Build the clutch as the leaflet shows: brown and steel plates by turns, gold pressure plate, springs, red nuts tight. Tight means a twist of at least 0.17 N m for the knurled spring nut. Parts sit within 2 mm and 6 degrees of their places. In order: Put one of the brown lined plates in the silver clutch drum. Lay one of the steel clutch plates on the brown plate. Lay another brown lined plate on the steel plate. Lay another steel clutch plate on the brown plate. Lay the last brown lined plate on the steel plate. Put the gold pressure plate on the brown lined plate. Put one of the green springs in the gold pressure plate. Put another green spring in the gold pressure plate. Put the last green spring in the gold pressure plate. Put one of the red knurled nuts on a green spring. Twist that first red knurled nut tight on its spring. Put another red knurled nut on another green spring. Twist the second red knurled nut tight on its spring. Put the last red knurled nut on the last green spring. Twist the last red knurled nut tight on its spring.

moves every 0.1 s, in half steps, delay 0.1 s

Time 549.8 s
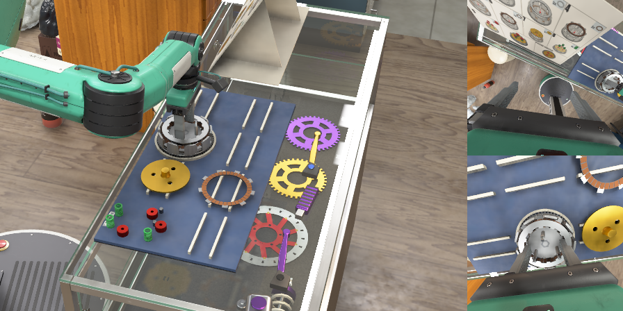C541 R478782604500600500473500404059e451701519 L485721698500600501500501400110e422678766

R498502499
hold
R498500499500500500495
hold
R497498498
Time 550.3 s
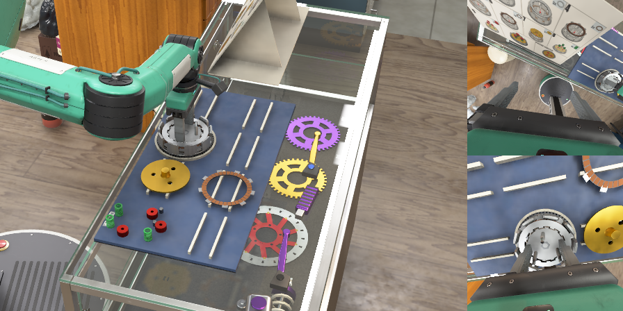C541 R478783604500600500473500404054e452702519 L485721698500600501500501400110e422678766

hold
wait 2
R498492499
R498482499
R499464497
R499450497
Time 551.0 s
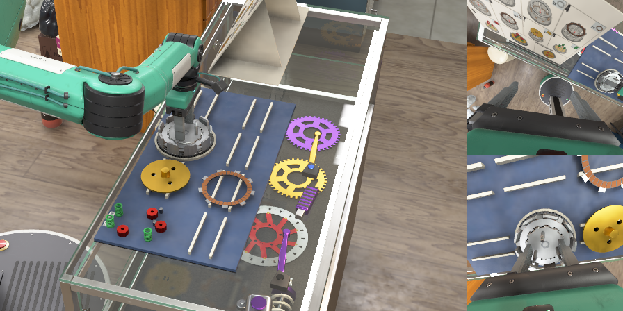C541 R478782604500600500473500404054e451701519 L485721698500600501500501400110e422678766

R498438496
R499434493
R507440483
R514452471
R522472453500498500500e481484473
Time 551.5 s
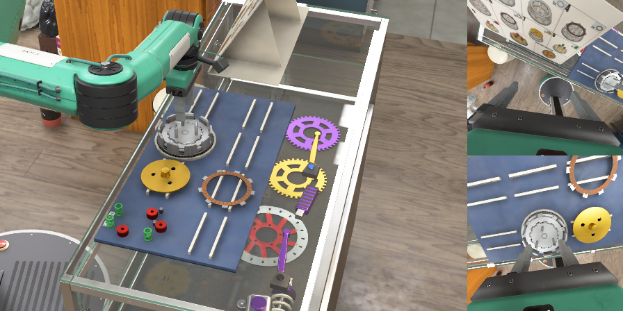C541 R479765602500600500473500404054e448693514 L485721699500600501499501400110e422678766

R530488439
R537506427
R540518421
R540532417500498500500
R540540417
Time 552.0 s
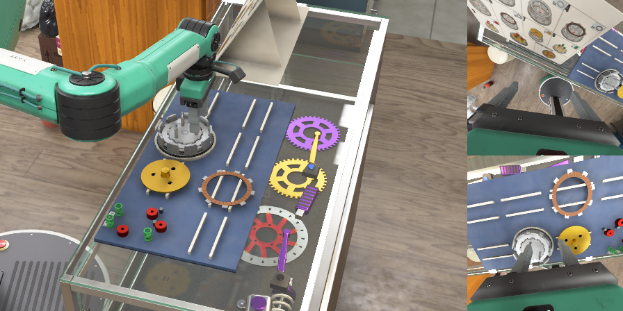C541 R489765584500600500474500403054e441695504 L485721698500600501500501400110e422678766

R541546420498498499500
R538546425
R533540438e491516488
R524534449
R517522466500498500500
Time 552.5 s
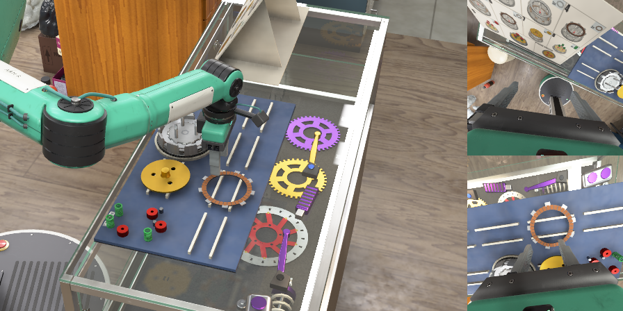C541 R500777565500600500475500403054e437700498 L485721698500600501500501400110e422678766

R509512480
R502502492
hold
R498498499
hold
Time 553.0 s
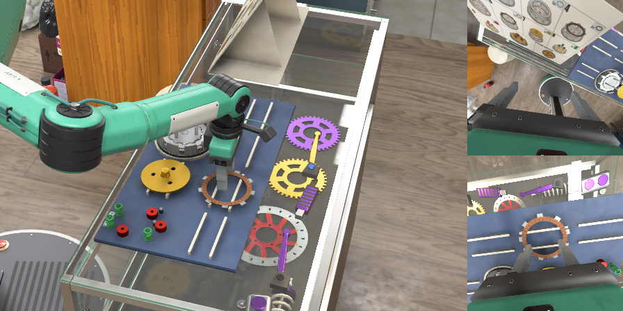C541 R502780561500600500476500403054e437701498 L485721698500600501500501400110e422678766

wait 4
R497498501
R496498502
hold
hold
hold
R498504499
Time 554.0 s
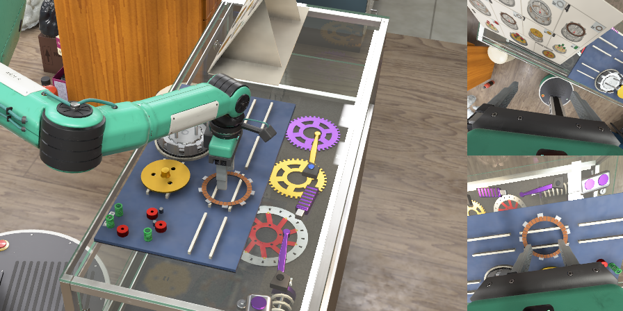C541 R502780561500600500476500403054e437701498 L485721698500600501500501400110e422678766

R500510500
R499516502
R499520502
R498522499
R498518499
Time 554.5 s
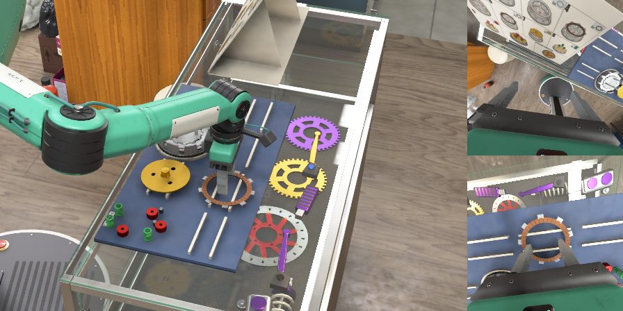C541 R502784561500600500476500403054e438703499 L485721698500600501500501400110e422678766

R497514501
R497510501
R498506499
R498502499500500500516
hold
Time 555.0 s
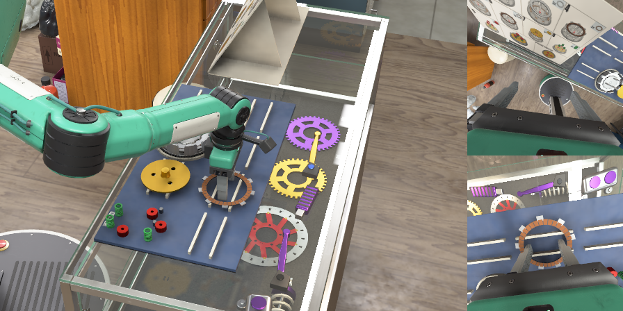C541 R502788561500600500476500403054e438705499 L485721698500600501500501400110e422678766

hold
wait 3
R496488502
R494476506
R486456520
R478440536
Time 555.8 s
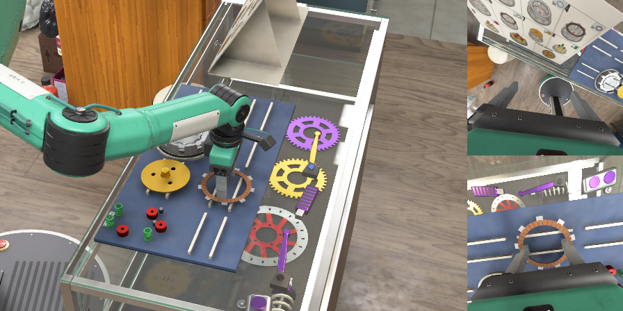C541 R502786562500600500476500403068e438704499 L485721698500600501500501400110e422678766

R468436557499502497500
R456444574e518470524
R449464586e525478533
R446482591501502503500e533488544
R445496593e535498547
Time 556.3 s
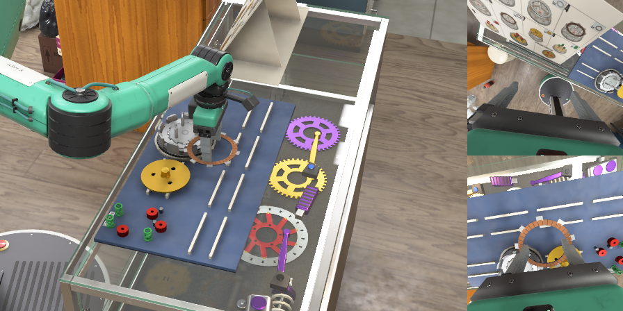C541 R491772581501600500475500403068e443697505 L485721698500600501500501400110e422678766

R447500590e534498549
R453502579
R461500565
R470500545503502499500
R481500526
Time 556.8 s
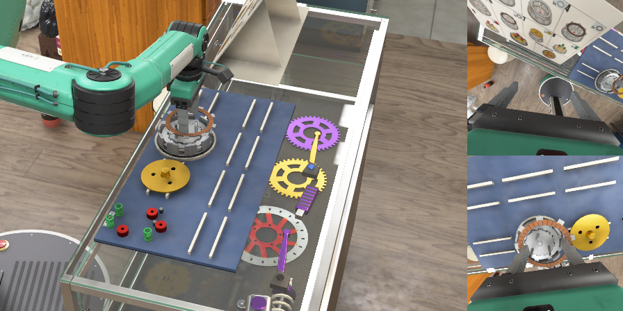C541 R479772602500600499474499403068e450696516 L485721699500600501500501400110e422678766

hold
R497498501
hold
hold
R498506499
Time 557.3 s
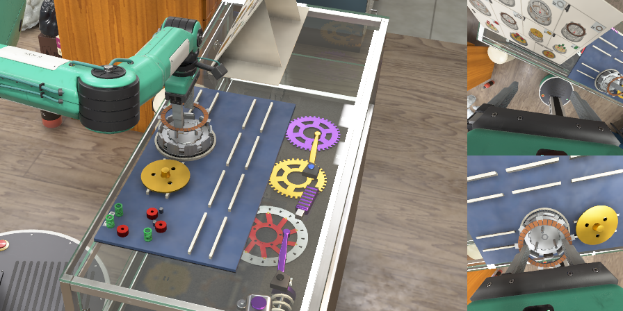C541 R477772604500600500473500404068e450697517 L485721698500600501500501400110e422678766

R498516499
R498524499
R498528499
R498530499
R498528499
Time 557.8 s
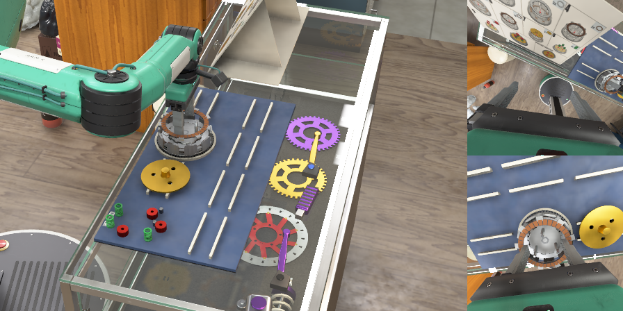C541 R478778604500600500473500404068e451699518 L485721698500600501500501400110e422678766

R498522499
R497516498
R497508498
R499504497
R499500497
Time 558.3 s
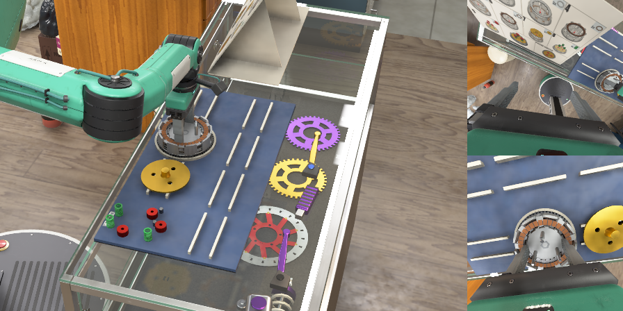C541 R478783604500600500473500404068e451703518 L485721698500600501500501400110e422678766

hold
R498498499500500500491
hold
hold
hold
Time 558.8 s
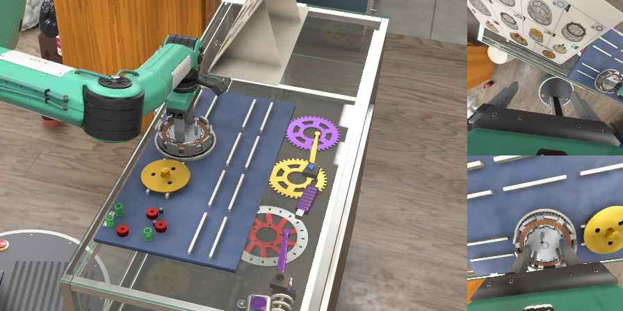C541 R478783604500600500473500404059e451703518 L485721698500600501500501400110e422678766

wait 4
R498500496
hold
hold
hold
R498488499
R498476499
R498458499e498472499
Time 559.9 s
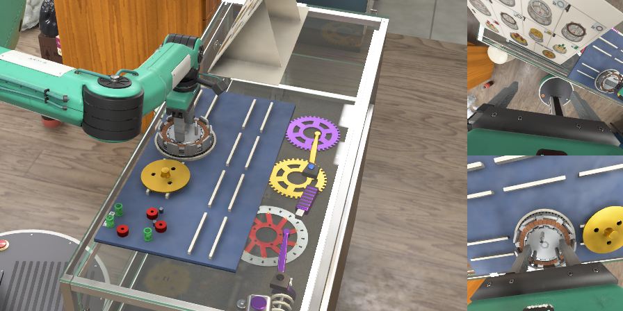C541 R478782604500600500473500404059e451702518 L485721698500600501500501400110e422678766

R497448498e497468498
R498448496
R495458493500500500477
R491474479500508500500
R487492463500518500500
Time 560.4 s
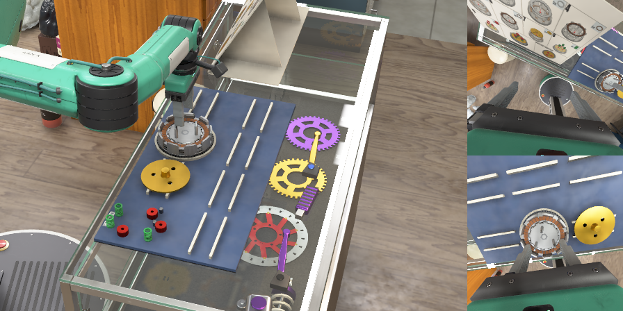C541 R477770602500600500471500404059e449695515 L485721699500600501499501400110e422678766

R482500439500522500500
R475502422500520500500
R471508410500520500500
R471518405500522500500e443508431
R474526416499522502500e449510444
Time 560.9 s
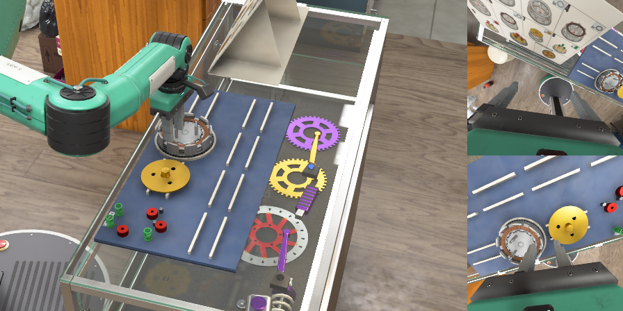C541 R471772581500600501453501412036e436696497 L485721698500600501499501400110e422678766

R480530434499520502500e458514456
R484526454500516500500
R490514474498512499500
R493506487
R497500498500502500500
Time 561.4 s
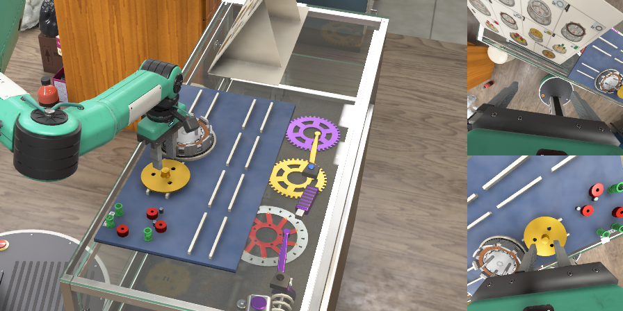C541 R468778570500600500442500419036e429699489 L485721698500600501500501400110e422678766

hold
hold
R498498499
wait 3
R498504499
R500512500
R500520500
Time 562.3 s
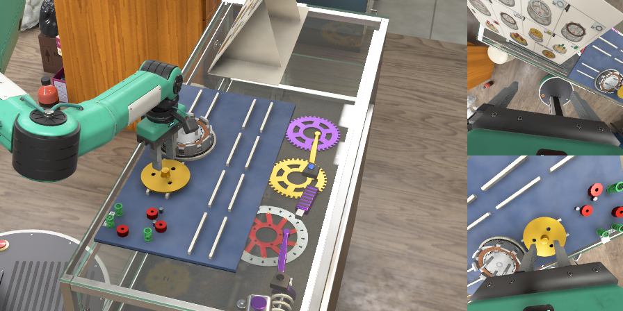C541 R468778570500600500441500419036e428699489 L485721698500600501499501400110e422678766

R498524499
R497520501
R497514501
R498508499
R498504499
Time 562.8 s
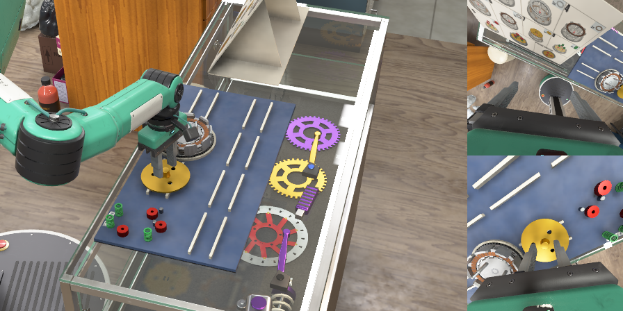C541 R468784570500600500441500419036e429702490 L485721698500600501500501400110e422678766

hold
hold
R497498501500500500464
hold
R498500499
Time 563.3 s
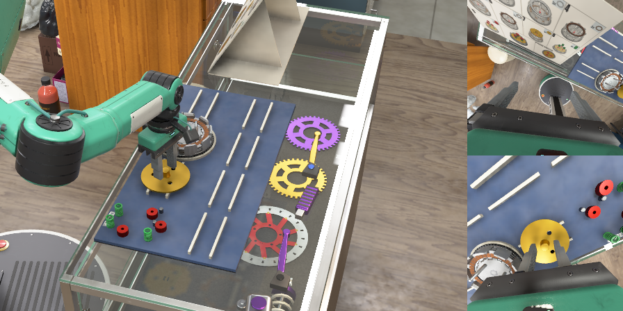C541 R469784570500600500441500419019e430702490 L485721698500600501500501400110e422678766

R498500499
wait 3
R498494499
R498488499
R500474504
R501462510500498500500
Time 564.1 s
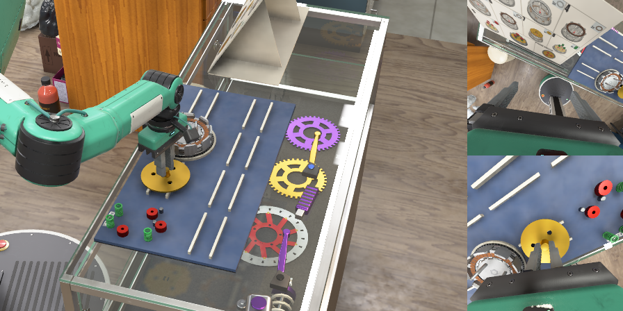C541 R469783570500600500441500419016e429701490 L485721698500600501500501400110e422678766

R504452521500486500500
R507446532500472500500e520470521
R509448544500466500500
R514452556498464499500
R518462565498464499500
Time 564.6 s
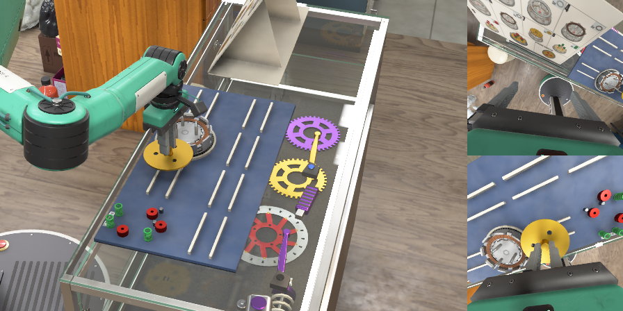C541 R471770579500600500459500409016e435694497 L485721698500600501500501400110e422678766

R517476572500464500500
R517488572502464501500
R515496566501464498500
R512504555501464498500e535500552
R511506545500464500500
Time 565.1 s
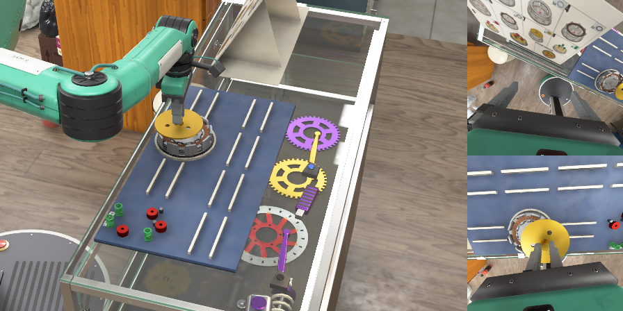C541 R476766597500600500492500400016e447693512 L485721698500600501499501400110e422678766

R508506530500466500500
R503508520501466498500
R501506510501472498500
R499504502500480500500
R498502499500490500500
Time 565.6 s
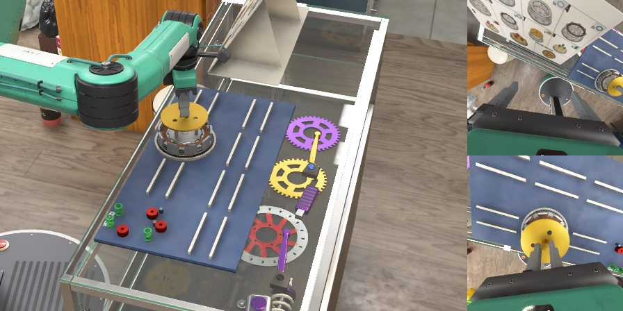C541 R478768604500600500522500402016e450695517 L485721698500600501500501400110e422678766

hold
hold
hold
R497504498500498500500
R497514498
R498524499
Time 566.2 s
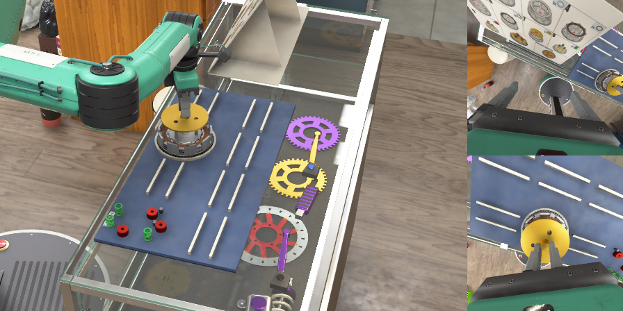C541 R478769604500600500525500403016e450695517 L485721698500600501500501400110e422678766

R498530499
R498530499
R498528499
R498520499
R497514498
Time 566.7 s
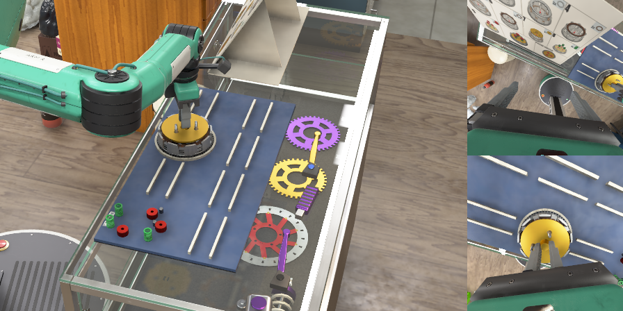C541 R478777604500600500525500403016e451700518 L485721698500600501500501400110e422678766

R497508498
R497504498
hold
hold
R498500499500500500510
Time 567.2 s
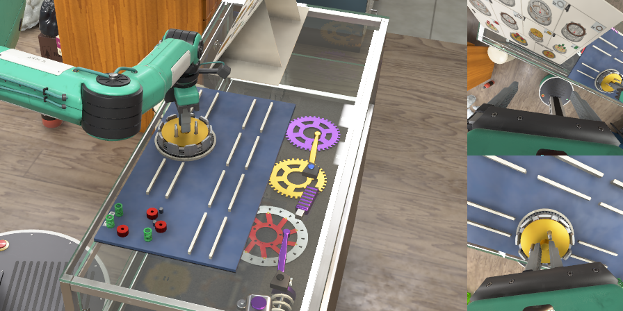C541 R478780604500600500525500403016e451701518 L485721698500600501500501400110e422678766

R498500499500500500506
hold
hold
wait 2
R498486496
R498472496
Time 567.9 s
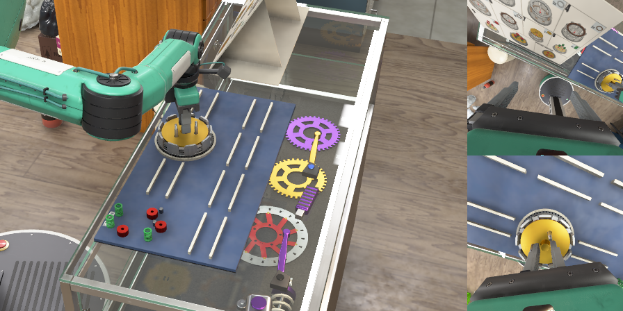C541 R478780604500600500525500403022e451701518 L485721698500600501500501400110e422678766

R497456498
R496448495500500500507e497472498
R491456483e488470484
R482472467e479484468
R470490447e469496450
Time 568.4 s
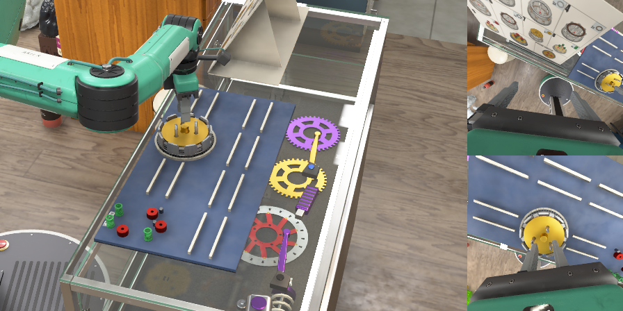C541 R477769601500600500525500403029e448695513 L485721699500600501500501400110e422678766

R462502428
R454510414
R451512408
R449514407
R449514407
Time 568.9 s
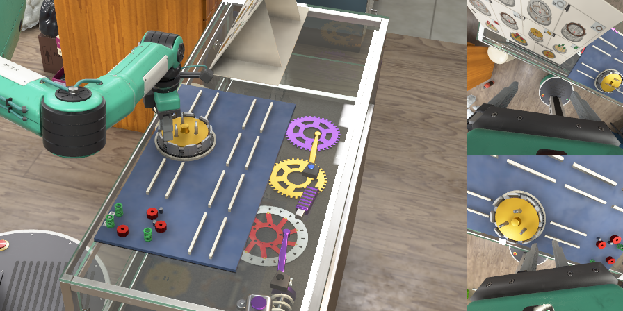C541 R466771581500600500525500403029e432697493 L485721698500600501500501400110e422678766

R449512407e415508427
R449512407e409508433
R449512407e404512439
R452512411e401516444
R459510422e412512457
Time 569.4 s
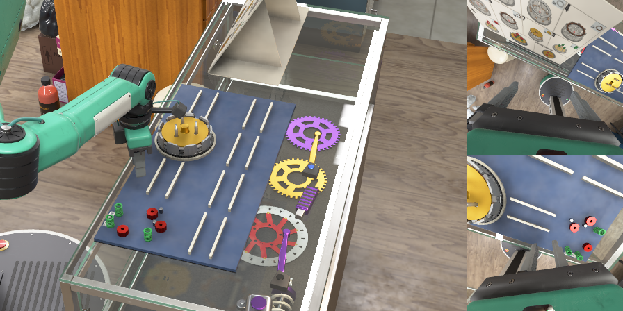C541 R453775555500600501525501403029e406700474 L485721698500600501500501400110e422678766

R465512436
R476508457
R484504475
R492502491
R497500498
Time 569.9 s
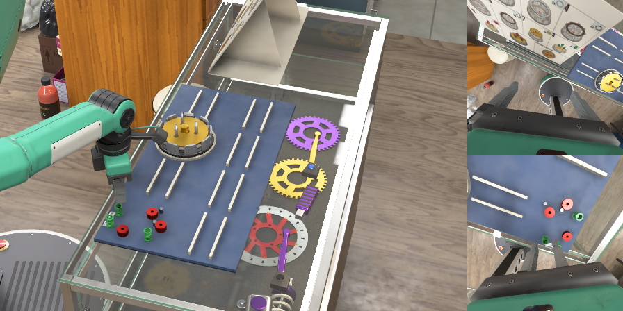C541 R447777543500600501525501403029e393702469 L485721698500600501500501400110e422678766

hold
hold
hold
hold
R497498501
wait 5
R499498502
hold
hold
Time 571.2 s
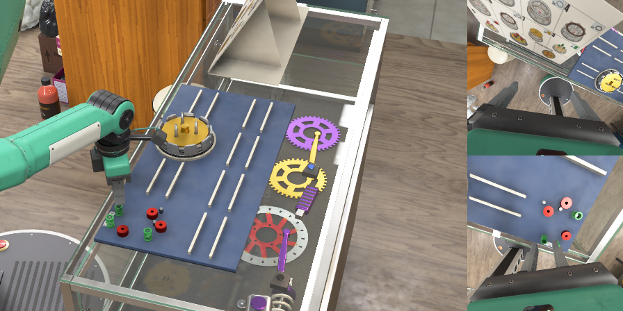C541 R447777542500600500525500403029e393702469 L485721698500600501500501400110e422678766

hold
R495504502
R495512502
R494518503
R495522504
R496524502
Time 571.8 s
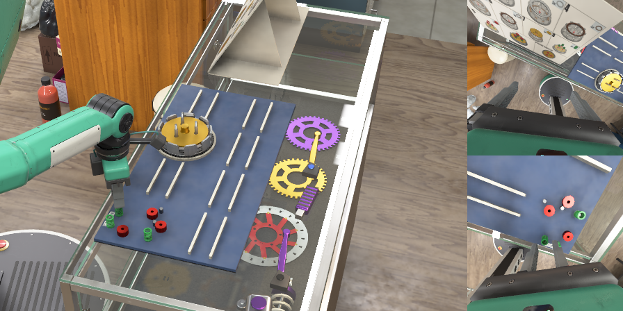C541 R446781543500600500525500403029e394703469 L485721698500600501500501400110e422678766

R497522501
R497516501
R497510501
R497506501
hold
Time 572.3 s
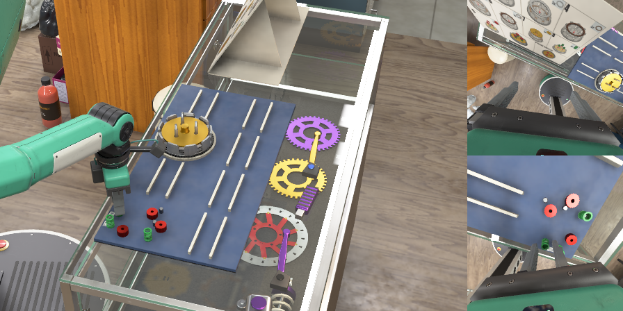C541 R446786543500600500525500403029e395704470 L485721698500600501500501400110e422678766

hold
R499500502498500499470
hold
hold
R498498499
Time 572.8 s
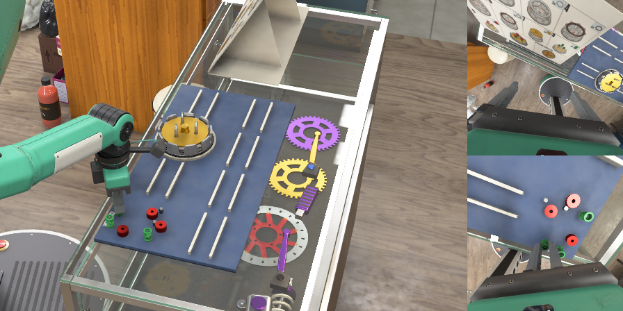C541 R446786543500600500525500403016e395704470 L485721698500600501500501400110e422678766

hold
hold
R497498501
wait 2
R497488501
R499472502
R502450505
R504436514
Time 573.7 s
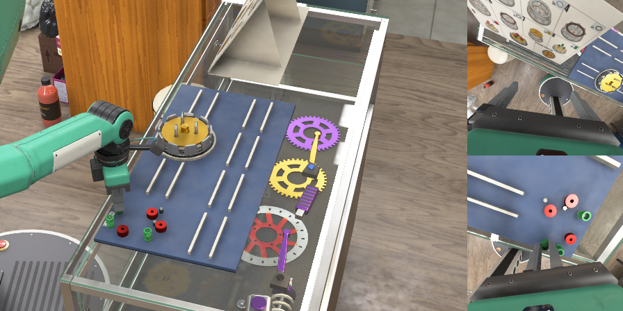C541 R446782543500600500525500403016e394703469 L485721698500600501500501400110e422678766

R514430533e534470512
R522438554
R535458577
R542480593
R544492601e615478569
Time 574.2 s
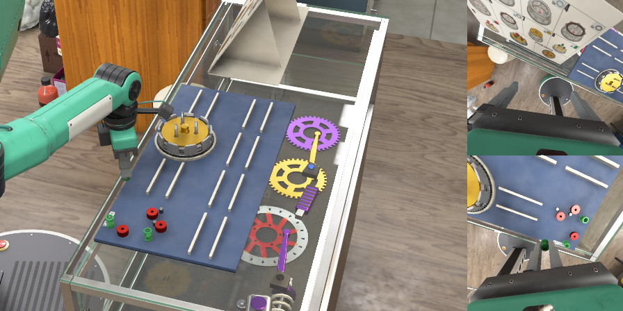C541 R451768554500600499525499403016e406697475 L485721698500600501500501400110e422678766

R543498602503500499500
R543500602
R544500601
R544502601e585494589
R544502601
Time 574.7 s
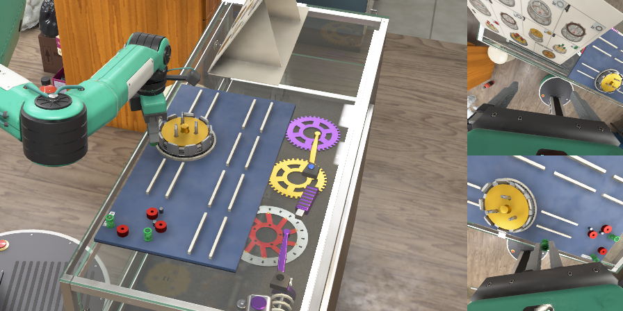C541 R463767582500600500525500403016e434694495 L485721698500600501499501400110e422678766

R543500598
R538500591
R530500572
R522500551
R512500527
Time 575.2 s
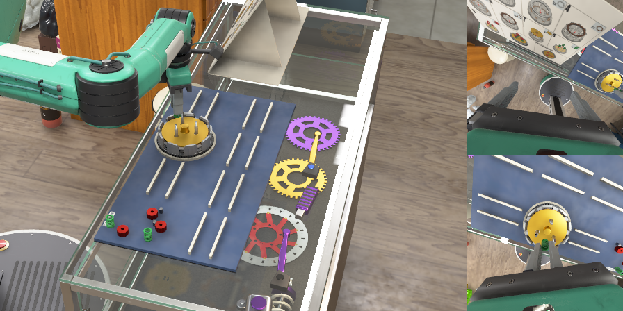C541 R475768608500600499525500403016e452694521 L485721699500600501500501400110e422678766

R504500509
R500500500
hold
hold
hold
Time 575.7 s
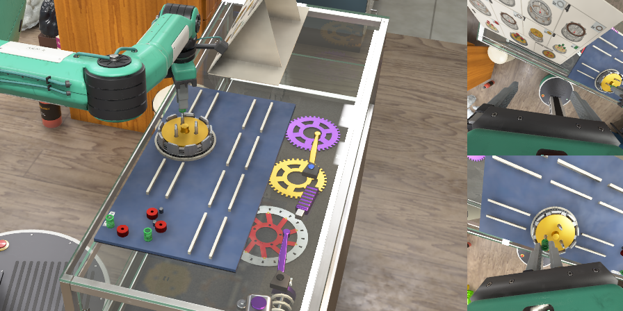C541 R476768611500600500525500403016e453695523 L485721699500600501500501400110e422678766

hold
hold
R498498496
hold
R498498496
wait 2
R498506499
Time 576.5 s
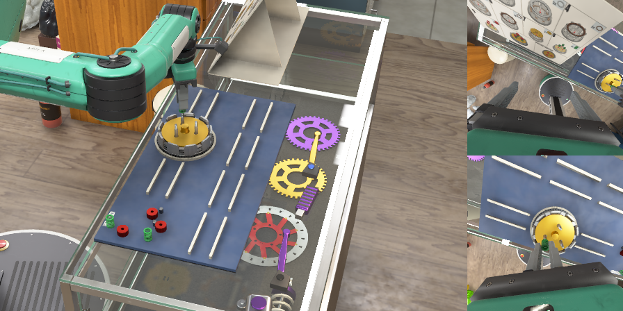C541 R476768610500600500525500403016e453695522 L485721698500600501500501400110e422678766

R498514499
R497522498
R497526498
R497528498
R498526499e505508507
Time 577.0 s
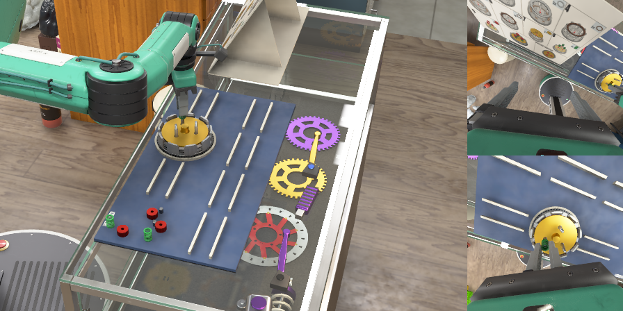C541 R476774610500600500525500403016e453697523 L485721698500600501500501400110e422678766

R498520499e503504506
R498512499e502508504
R497508498
R499502497
hold
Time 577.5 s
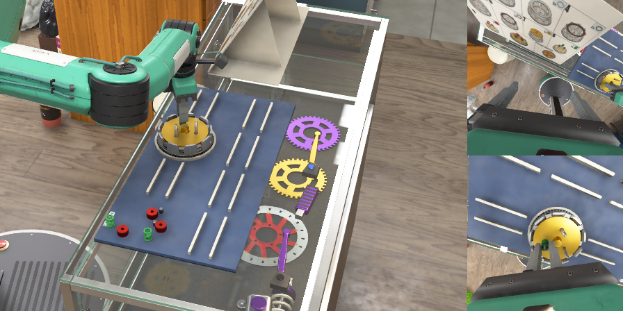C541 R476778610500600500525500403016e454699523 L485721698500600501499501400110e422678766

hold
hold
R497500498500500500510
hold
hold
hold
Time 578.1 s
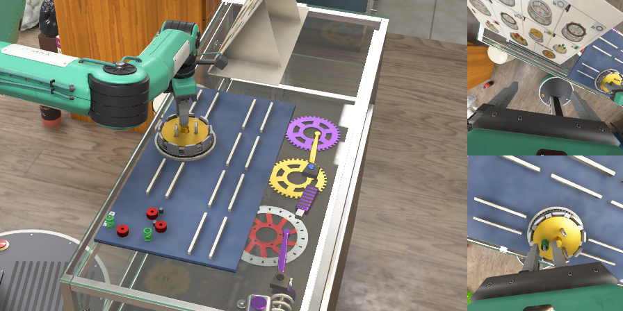C541 R476778610500600500525500403026e454699523 L485721698500600501499501400110e422678766

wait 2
R499486497
R499472497500500500512
R496458495500502500500
R493452489500506500500
R487462474500508500500
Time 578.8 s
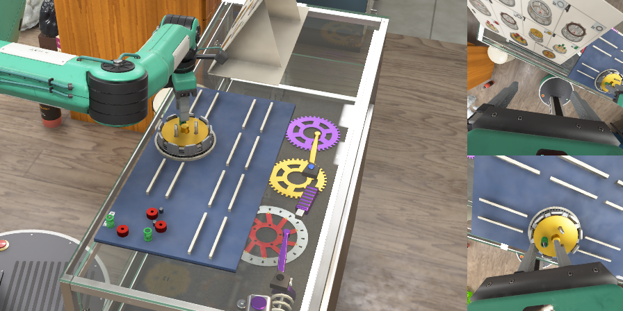C541 R476773610500600500524500403038e453697522 L485721698500600501499501400110e422678766

R479480456500508500500
R468496434500508500500
R460506416500506500500
R456510406500506500500e445502423
R455512405500508500500e436502418
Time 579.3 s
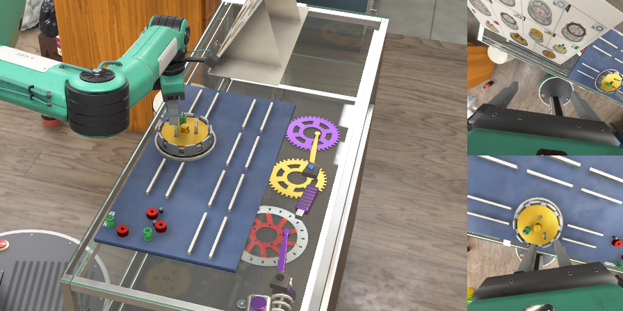C541 R469769594500600500517500401038e442694504 L485721698500600501500501400110e422678766

R455510405500508500500e429508418
R455510405499508502500e423510420
R453510404499508502500e418510426
R453510404500506500500
R456510404500506500500
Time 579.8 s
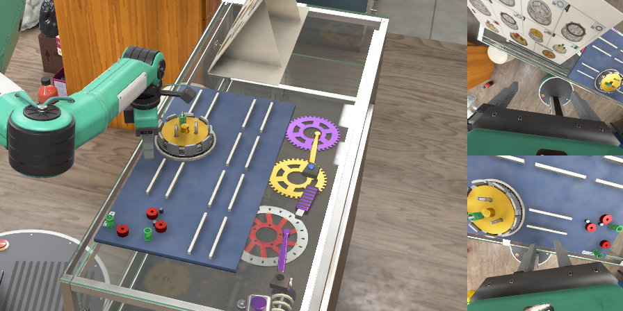C541 R457772568500600500510500400038e419697482 L485721698500600501500501400110e422678766

R456512404499508502500
R455512405497508501500
R454510410497508501500
R460508420500508500500
R468508434500506500500
